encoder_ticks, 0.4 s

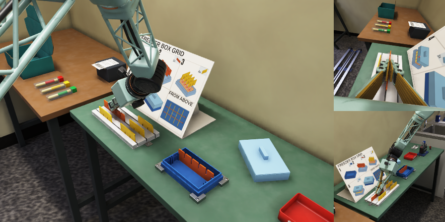R joints -29 60 89 -94 -41 45, 786 674 59, -1 74 -67, 100 1 0, 2. Torso joints 147. Base. Camera 295 -253 688, 54 65 -54, 77 -64 0
1717,2729,3057,978,1582,2556,2,147,0,0,2048

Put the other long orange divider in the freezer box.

1719,2698,3066,954,1579,2588,0,147,0,0,2048
